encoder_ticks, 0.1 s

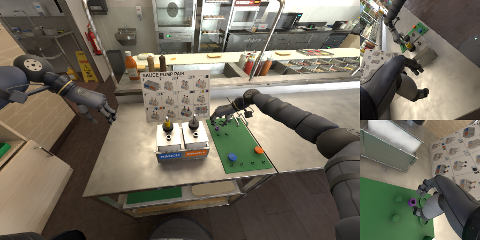R joints 77 39 -85 65 115 -63 -64, 621 -194 54, 0 0 -100, 18 98 0, 33, tips 15 23 124, 24 71 125, 7 71 125, -10 40 66, -21 39 59. L joints 98 76 -85 102 126 -82 -57, 441 322 232, -1 0 -100, -10 100 0, 44, tips 15 -17 124, 23 -76 126, 6 -77 125, -10 -40 66, -21 -39 59. Torso joints 649. Base. Camera 131 5 563, 71 4 -71, 6 -100 0
2924,2492,1080,2789,3359,1331,1325,33,15,23,124,24,71,125,7,71,125,-10,40,66,-21,39,59,3160,2918,1077,3206,3478,1115,1395,44,15,-17,124,23,-76,126,6,-77,125,-10,-40,66,-21,-39,59,649,0,0,2048

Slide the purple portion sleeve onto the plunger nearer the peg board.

2914,2487,1075,2779,3362,1341,1313,33,15,24,124,24,71,125,7,71,125,-10,40,66,-21,39,59,3160,2917,1078,3206,3478,1114,1395,44,15,-17,124,23,-76,126,6,-77,125,-10,-40,65,-21,-39,59,648,0,0,2048
